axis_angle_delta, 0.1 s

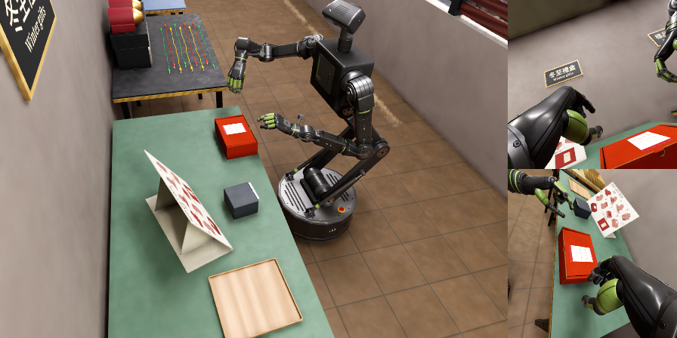R 475 -177 197, 1 2 -100, 58 82 2, 31, tips 15 24 124, 21 69 125, 4 70 125, -12 70 121, -27 71 110. L 450 99 171, 85 -42 -33, -37 -2 -93, 17, tips 15 -25 125, 15 -69 126, 7 -44 75, -10 -40 66, -21 -39 60. Base. Camera 952 1419 1198, -25 -69 -68, -95 31 3

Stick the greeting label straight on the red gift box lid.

done
